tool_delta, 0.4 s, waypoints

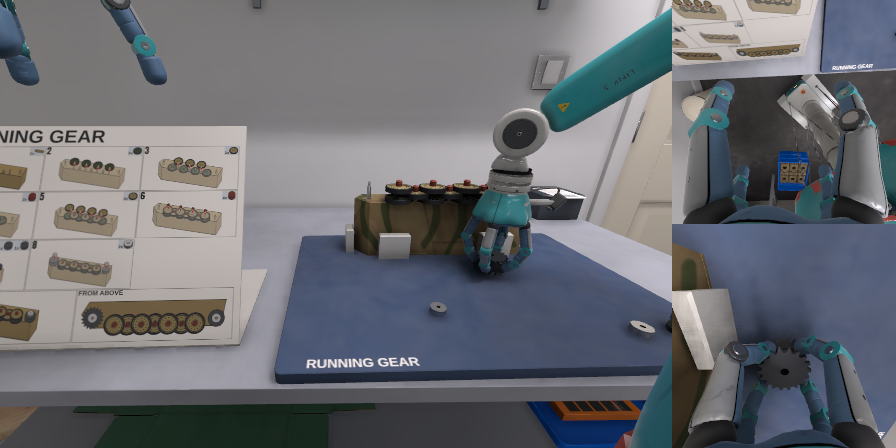R 274 235 436, 0 100 0, -69 0 -72, 33, tips 0 -21 123, 24 0 124, 0 25 124, -25 0 124. L -193 -35 190, 0 100 0, 73 0 68, 126, tips 0 73 123, 73 0 123, 0 -73 123, -73 0 123. Base. Head -43 21. Camera 1077, 0 36 93, 100 0 0

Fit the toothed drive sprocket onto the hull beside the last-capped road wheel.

R495509420500500501485t500512495i483500493m500481492r515500493 L500500500500500500500 B500500500
